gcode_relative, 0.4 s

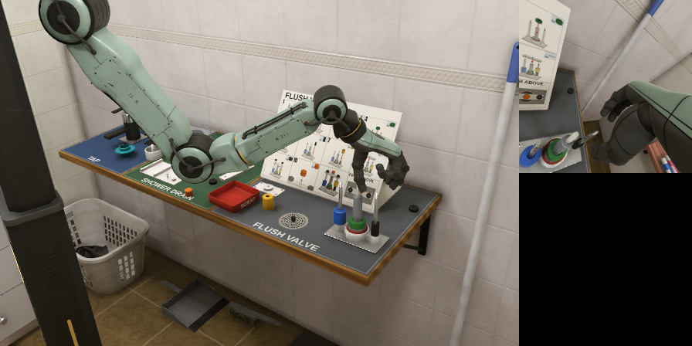R 624 -367 185, 2 -3 -100, 93 -37 3, 55, tips 19 19 149, 30 93 150, 8 94 150, -14 48 79. Base. Camera -185 -1135 802, 46 75 -47, 84 -55 -6

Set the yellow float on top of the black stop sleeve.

G91 G1 X-24.4 Y64.4 Z16.7 A0.2 B0.1 C4.0 S55.0
